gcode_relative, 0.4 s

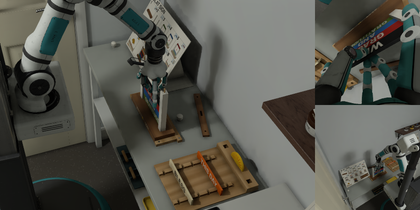R 513 64 167, 0 0 -100, 100 5 0, 6, tips 0 -10 147, 93 -30 144, 7 9 147, -7 9 147, -89 -29 145. Base. Camera 55 -1212 1360, 26 68 -69, 95 -32 4

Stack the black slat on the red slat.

G91 G1 X0.1 Y-1.1 Z0.9 A0.0 B0.0 C0.0 S10.7
M100 (thumb) 0.0 -4.0 -0.4
M100 (middle) 2.9 2.7 -0.4
M100 (ring) -2.1 2.7 -0.4
